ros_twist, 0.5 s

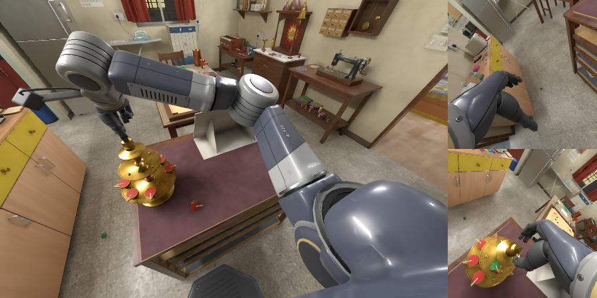R 547 96 1164, 0 0 -100, 96 27 0, 42, tips 15 18 125, 24 75 125, 6 75 125, -10 41 66, -21 39 60. L 430 557 983, 0 0 -100, -100 -9 0, 96, tips 15 12 123, 21 -106 124, 4 -106 125, -13 -107 122, -28 -104 102. Base. Head -25 45. Camera 108 -32 1446, 64 -30 -71, -42 -91 0

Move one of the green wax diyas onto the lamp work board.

right_twist: {linear: {x: -0.136, y: -0.090, z: 0.081}, angular: {x: 0.00, y: 0.00, z: 0.17}}
right_gripper: {position: 0.042}
right_thumb: {thumb_x: 0.000, thumb_y: 0.000, thumb_z: 0.000}
right_index: {index_x: 0.000, index_y: 0.000, index_z: 0.000}
right_middle: {middle_x: 0.000, middle_y: 0.000, middle_z: 0.000}
right_ring: {ring_x: 0.000, ring_y: 0.000, ring_z: 0.000}
right_little: {little_x: 0.000, little_y: 0.000, little_z: 0.000}
left_twist: {linear: {x: 0.000, y: 0.000, z: 0.000}, angular: {x: 0.00, y: 0.00, z: 0.00}}
left_gripper: {position: 0.096}
left_thumb: {thumb_x: 0.000, thumb_y: 0.000, thumb_z: 0.000}
left_index: {index_x: 0.000, index_y: 0.000, index_z: 0.000}
left_middle: {middle_x: 0.000, middle_y: 0.000, middle_z: 0.000}
left_ring: {ring_x: 0.000, ring_y: 0.000, ring_z: 0.000}
left_little: {little_x: 0.000, little_y: 0.000, little_z: 0.000}
cmd_vel: {linear: {x: 0.000, y: 0.000}, angular: {z: 0.000}}
head: {pan: 0.00, tilt: 0.00}
